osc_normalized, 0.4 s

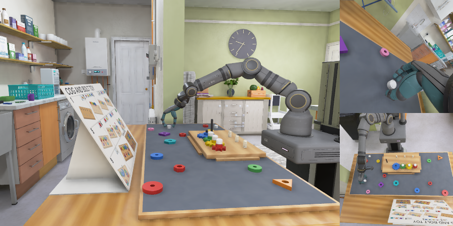R 641 -181 31, 0 0 -100, 90 -43 0, 34, tips 12 16 105, 18 63 106, 4 63 105. Base. Camera 753 986 265, -10 -98 -14, -100 10 1

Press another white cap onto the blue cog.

[0.004, -0.007, -0.009, 0.000, 0.000, 0.000, 0.52, -0.001, 0.049, 0.000, -0.003, -0.057, 0.001, 0.000, -0.051, 0.000, 0.000, 0.000, 0.000]
